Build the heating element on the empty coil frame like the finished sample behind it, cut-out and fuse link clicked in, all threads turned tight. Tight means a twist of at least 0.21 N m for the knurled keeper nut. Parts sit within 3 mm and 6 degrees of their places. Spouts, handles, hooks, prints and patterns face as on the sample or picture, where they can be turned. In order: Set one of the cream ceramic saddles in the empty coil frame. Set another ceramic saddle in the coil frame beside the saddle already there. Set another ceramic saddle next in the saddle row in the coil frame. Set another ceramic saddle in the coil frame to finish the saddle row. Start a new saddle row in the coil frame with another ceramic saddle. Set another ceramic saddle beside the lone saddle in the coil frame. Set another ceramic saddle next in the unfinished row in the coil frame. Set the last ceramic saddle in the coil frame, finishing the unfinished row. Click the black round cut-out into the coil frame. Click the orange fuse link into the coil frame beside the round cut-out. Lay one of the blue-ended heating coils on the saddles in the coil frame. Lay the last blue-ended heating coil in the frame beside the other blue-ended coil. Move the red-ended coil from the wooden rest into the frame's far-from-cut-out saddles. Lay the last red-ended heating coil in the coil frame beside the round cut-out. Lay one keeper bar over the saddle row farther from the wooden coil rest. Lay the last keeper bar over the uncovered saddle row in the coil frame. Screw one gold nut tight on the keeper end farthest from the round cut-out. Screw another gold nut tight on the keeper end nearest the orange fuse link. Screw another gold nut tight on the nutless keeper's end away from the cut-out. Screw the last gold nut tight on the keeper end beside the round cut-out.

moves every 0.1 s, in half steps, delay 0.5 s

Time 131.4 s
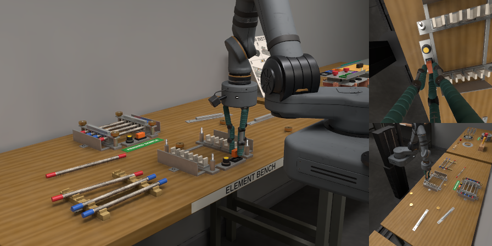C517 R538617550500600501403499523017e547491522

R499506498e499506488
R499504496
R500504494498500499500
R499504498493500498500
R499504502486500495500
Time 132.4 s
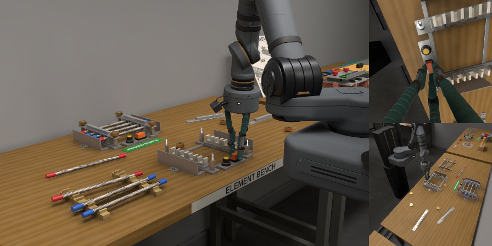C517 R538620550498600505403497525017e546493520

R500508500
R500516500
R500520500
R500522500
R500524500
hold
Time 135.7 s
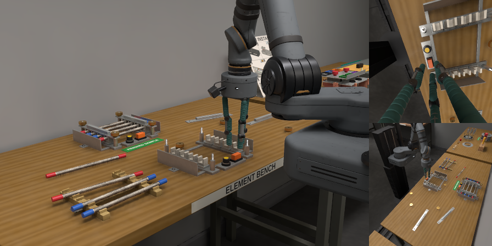C517 R536606547499600502402498520030e548486510

R407502417498442501500
R407500415498440501500
R407500415498440501500
R407500417498442501500
R406500418498442501500
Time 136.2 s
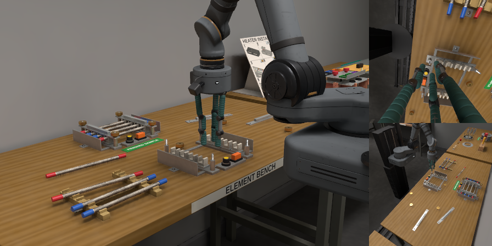C517 R513602527500600502404501471030e540486495

R406500418496442501500
R407502417497442503500
R413506422497446503500
R422512432499452502500
R447532456499468502500
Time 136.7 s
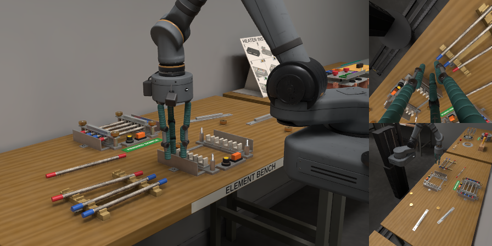C517 R488602504501600502434502425030e527489485

R476548480499484502500
R492544494
R498532501
R501516502
hold
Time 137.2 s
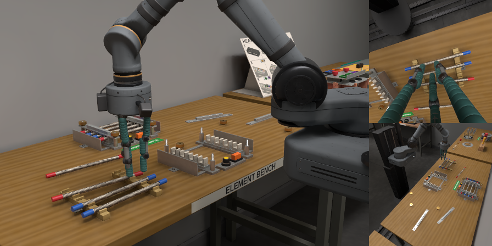C517 R467606485501600501474501403030e513497477

R500500500
hold
hold
R498514499
R498528499
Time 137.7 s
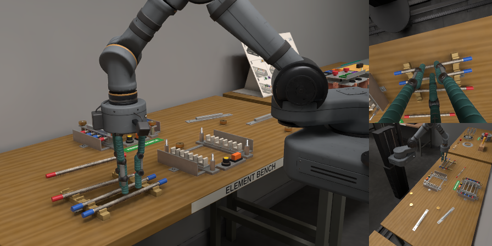C517 R466613484500600500476500403030e509500477

R498530499
R500522500
R500512500
hold
R500500500
hold
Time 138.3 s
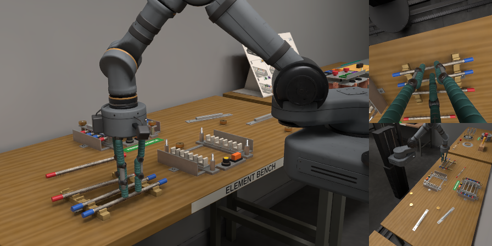C517 R465617484500600500476500403030e507503477

R500500500499500498470
hold
R500500500
hold
hold
hold
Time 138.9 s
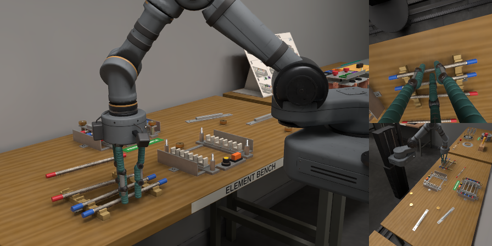C517 R465619484500600500476500403030e506504477

hold
hold
R500474500e517488493
R501446502e529474492
R512426513e540462502
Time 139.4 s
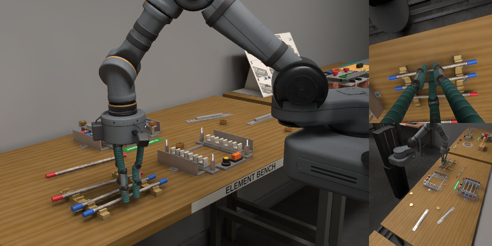C517 R465619484501600500476500403020e506504477

R525424533500498500500e547458514
R546450564
R563480589
R572498601
R575500604
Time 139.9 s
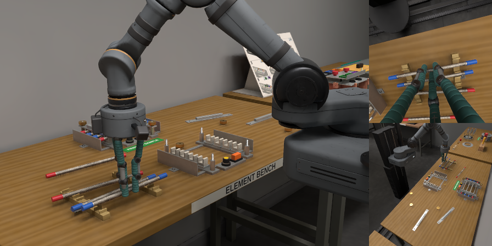C517 R466612484500600500476500403020e512499477

R577500604
R577500604
R577500604
R575500604503502497500
R575500602
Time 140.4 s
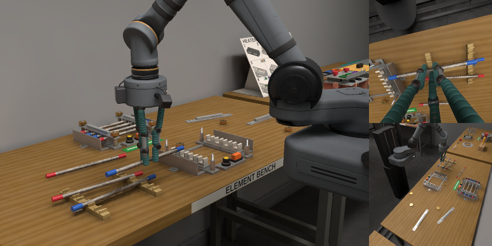C517 R481603505499600500477500403020e524490490

R575500602502500499500
R572500601
R568504593502500499500
R549522566
R528538536
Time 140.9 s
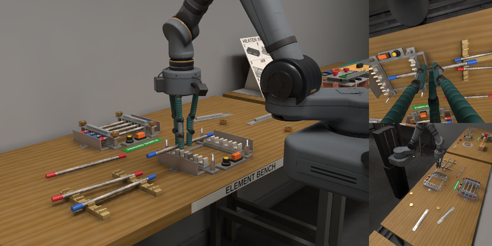C517 R502603534500600501476501403020e534488506

R510538516
R501530504e486516510
R499516498
R499504498
hold
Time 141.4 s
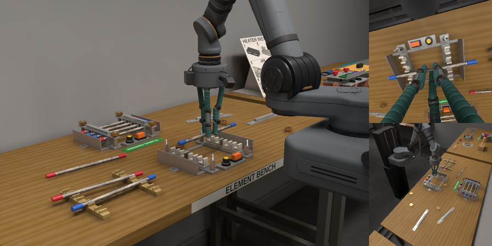C517 R519606556500600501477501403020e540490522

R500500500
hold
hold
R500502500
R500506500497498503500
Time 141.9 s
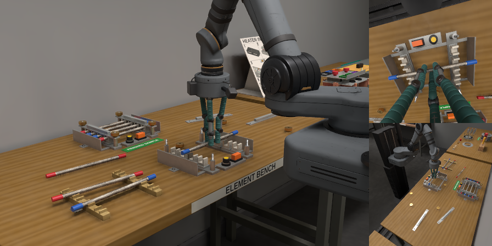C517 R520612558501600502477502403020e539492524

R500508500
R501508502
R500508500
R500508500
R500510500
R500510500
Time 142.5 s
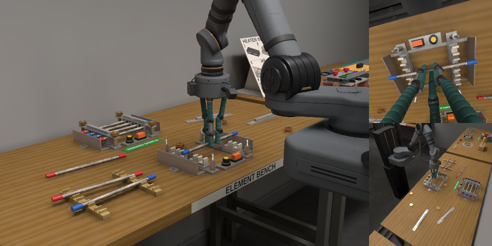C517 R520612557499600501477500403020e539493525

R500508500
R500508500
R500508500
R500508500
R500506500
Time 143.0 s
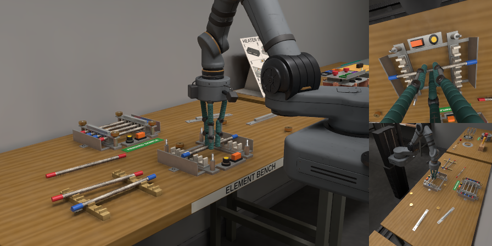C517 R520615558499600500477500403020e538494527

hold
R500502500498500501500
hold
hold
R500502500500500500512
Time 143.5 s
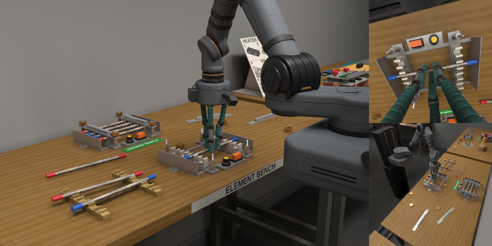C517 R520617558499600500477500403020e537495528

hold
hold
hold
hold
hold
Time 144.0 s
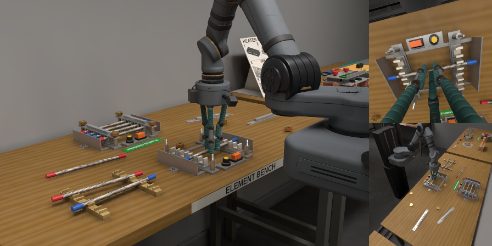C517 R520618558500600500477500403020e537495528

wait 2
R500474500
R497446497
R485432481
R467436461
R440460437
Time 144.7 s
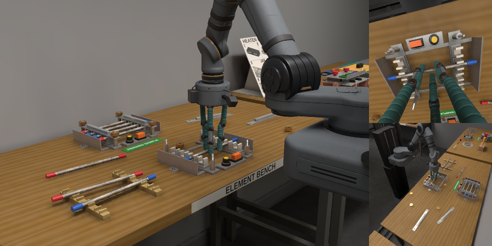C517 R520618558500600500477500403032e537495528

R420486418
R413498407
R413500405
R413500407
R413500407
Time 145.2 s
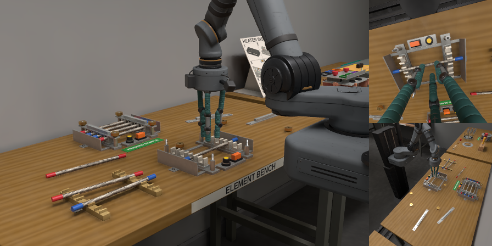C517 R515604552499600501477500403032e538489515

R413500407
R413500407
R413500407498502501500
R414502409
R417504415
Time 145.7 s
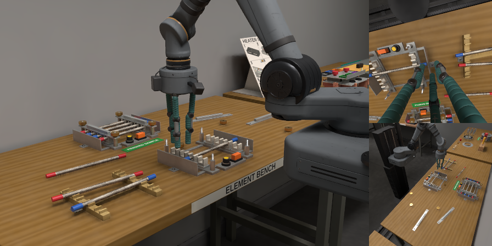C517 R491603527500600500477500403032e526491500

R427510420
R451530447
R475548476
R490546494
R498532501
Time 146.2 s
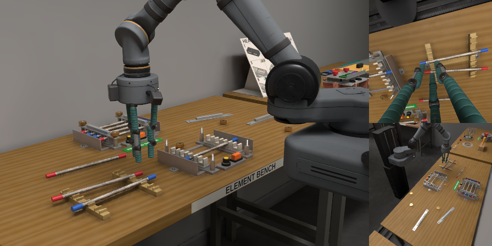C517 R467603502501600500476500403032e512498487

R502516501
hold
hold
hold
hold
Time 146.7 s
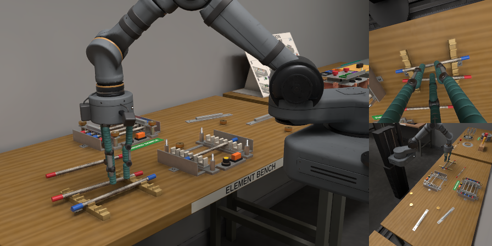C517 R458612492500600500476500403032e505505483

R499514498
R499528498
R499530498
R498522499
R500512500
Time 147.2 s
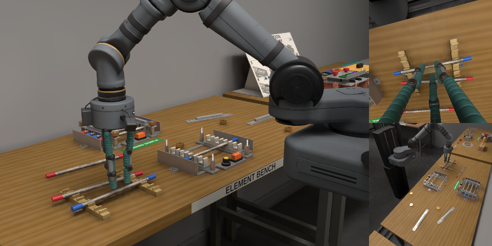C517 R458614492500600499476499403032e505505483

hold
R500498500502500499500
R500498500
hold
R500500500500500500468
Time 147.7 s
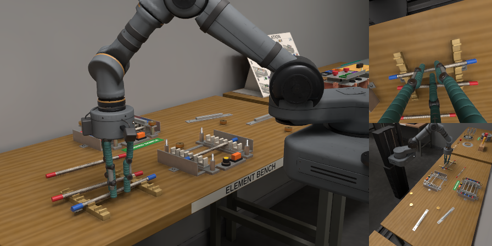C517 R458620492500600499476499403032e502508483

hold
hold
hold
hold
hold
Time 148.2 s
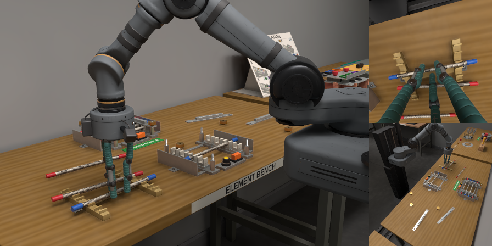C517 R458619492500600500476500403030e502508483

hold
hold
R500474500
R502448501
R512428515e535466499
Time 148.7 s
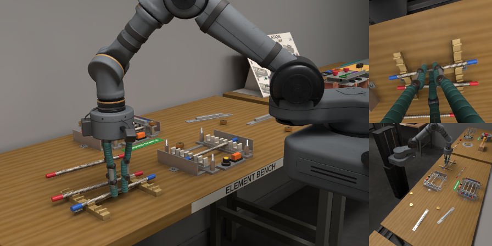C517 R458619492500600500476500403020e502508483

R525424533
R547448560
R567480588
R575498602
R577500602
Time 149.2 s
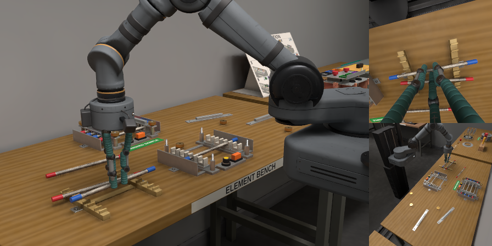C517 R459610493500600500476500403020e507503483

R579500601
R579500601
R577500602
R577500602502500499500
R577500602
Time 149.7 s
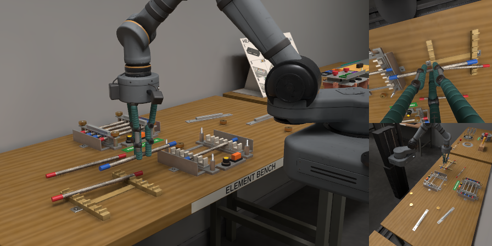C517 R476603515499600500476500403020e519494495

R576498600
R574500600
R570506593
R551522565
R528536536
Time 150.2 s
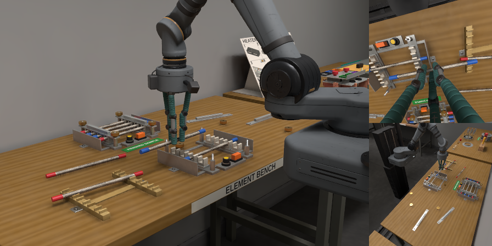C517 R497603543499600501477501403020e530491512

R510538514502500499500
R501530504
R500516500
hold
hold
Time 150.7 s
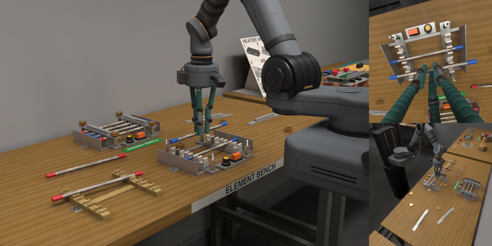C517 R513607564500600500477500403020e537493527

hold
hold
R499502498
R499504498
R500506500
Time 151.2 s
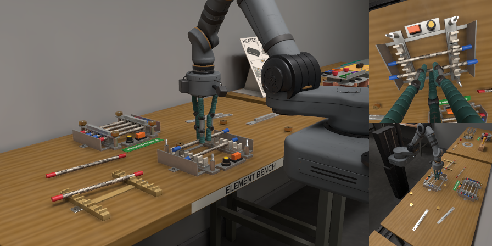C517 R513612564500600501477501403020e536495529

R500508500
R500510500
R502510499
R500508500
R500508500e495508497
R500508500
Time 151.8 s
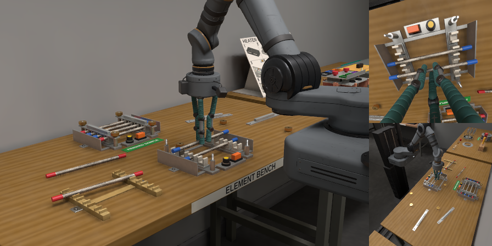C517 R513613564500600501477501403020e535496530

R500508500
R500510500
R500510500
R500506500
hold
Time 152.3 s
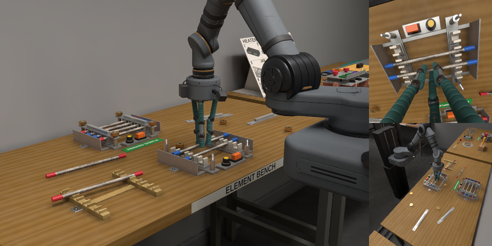C517 R513616564499600501477501403020e534497530

hold
R500500500500500500512
hold
hold
hold
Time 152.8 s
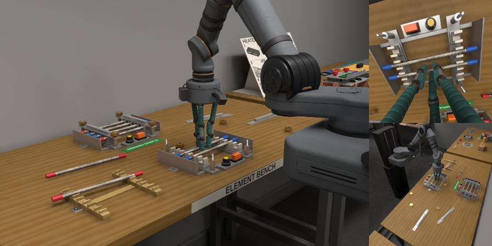C517 R513617564500600501477501403020e534498531

hold
hold
hold
hold
R500474500
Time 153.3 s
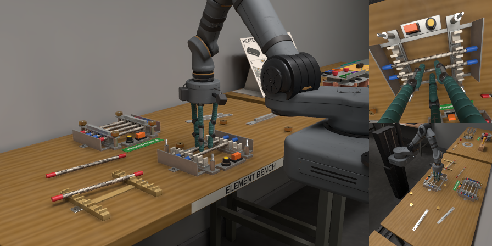C517 R513617564500600501477501403032e534498531

R497448497
R483434484500502500500
R464438464
R436462438499504498500
R414486419499504498500
R406500411498504501500
R406502411498504501500
R408500411500506500500
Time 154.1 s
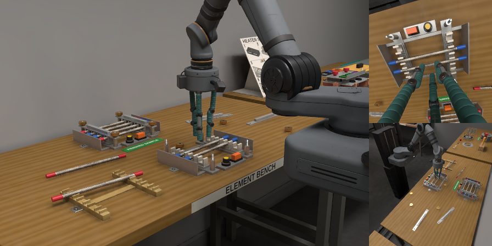C517 R510605560499600501476501403032e536492523

R407500409500506500500
R405500409
R406500411499504502500
R406500413499506502500
R408502413
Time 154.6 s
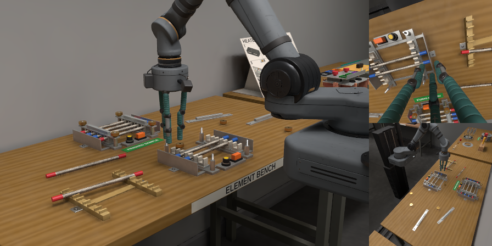C517 R485603537500600501471501404032e523494508

R411504414498504501500
R418510425
R445530449501502502500
R472548474
R490544494
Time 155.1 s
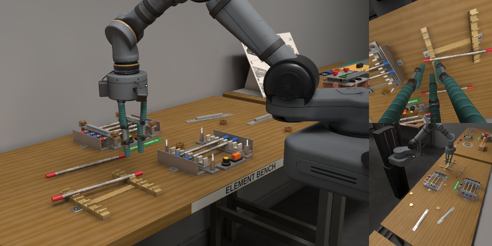C517 R459603513501600500467501406032e508502495

R499532502499502502500
R501518502
hold
hold
hold
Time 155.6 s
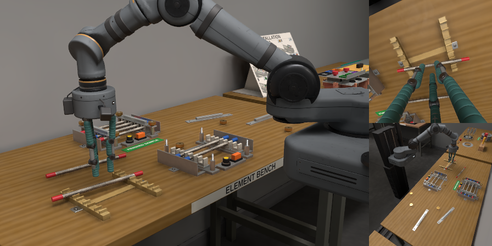C517 R446611500501600501465501406032e498513489

hold
R498514501
R496528499500502500500
R498528499
R499522498
R502512499
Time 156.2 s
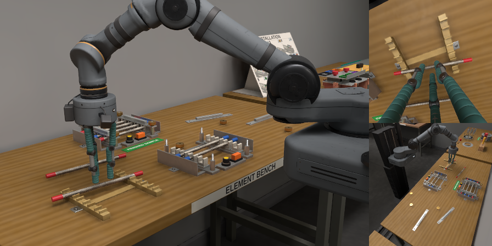C517 R446614500500600500464500407032e498514489

hold
hold
hold
R500500500500502500468
hold
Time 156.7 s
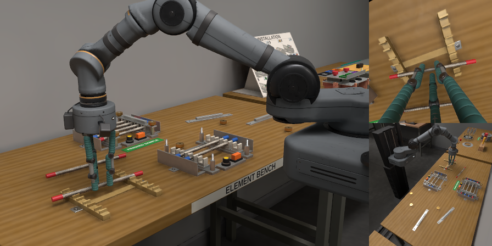C517 R446619500500600500463500407032e496517490

hold
hold
hold
hold
hold
hold
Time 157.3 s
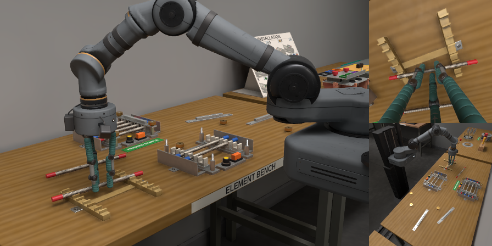C517 R446620500500600500462500407024e496517490

hold
hold
R500472500
R502444501
R512426515500498500500
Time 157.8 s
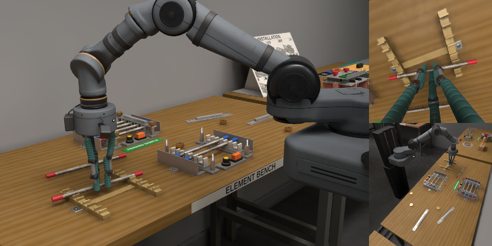C517 R446620500500600500463500407020e496517490

R527426532e536456509
R551452561500496500500
R574482584
R584496598499496498500
R587498599499494498500
R586500597499494498500
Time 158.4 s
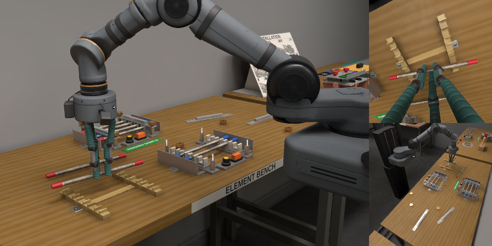C517 R448607502499600500463500407020e502509490

R584500596501494498500
R584500598502494499500
R584500598500494500500
R586500597499496498500
R584500598501496498500
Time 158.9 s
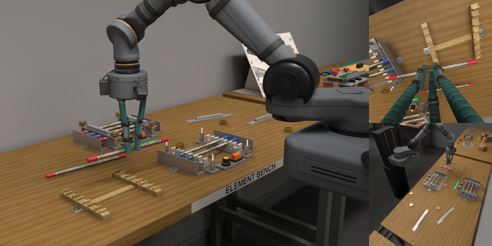C517 R468603526499600500468500405020e515498504

R581500594502494499500
R575504588e536504550
R556520564500496500500
R531536537
R512538515
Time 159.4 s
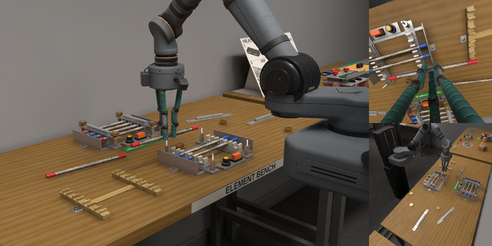C517 R492603553499600500473500404020e528495521

R503532503
R499516498502500499500
hold
hold
R500500500
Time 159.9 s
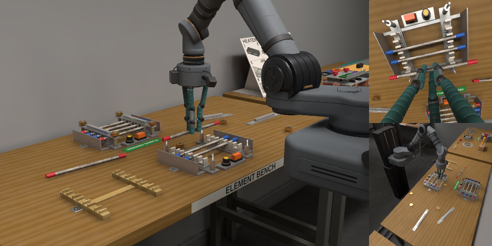C517 R507609570499600500476500403020e533498532

hold
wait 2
R500500500
R500504500
R500508500
R500510500
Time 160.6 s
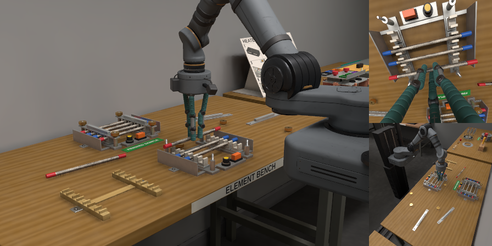C517 R507612570500600501476501403020e532499532

R500508500
R500508500
R500508500
R500510500
R500510500
R500508500
R499508498
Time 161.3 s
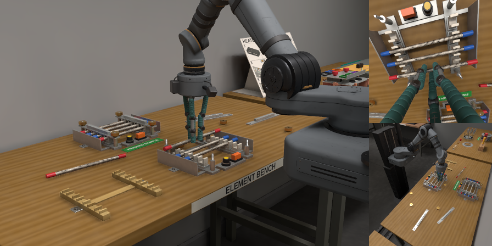C517 R507614570500600501476501403020e531500533

R499508498
R500508500
hold
hold
R500500500500500500512
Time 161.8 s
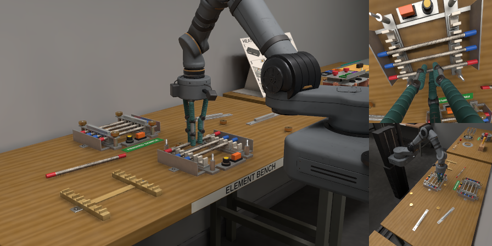C517 R507616570500600501476501403020e531502534

hold
hold
hold
hold
hold
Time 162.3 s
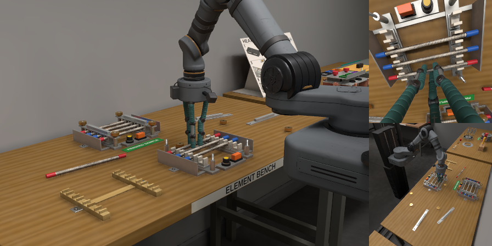C517 R507618570500600501476501403020e530502535

R500482500
R498460501
R486442504500502500500
R471436508
R448454514500504500500
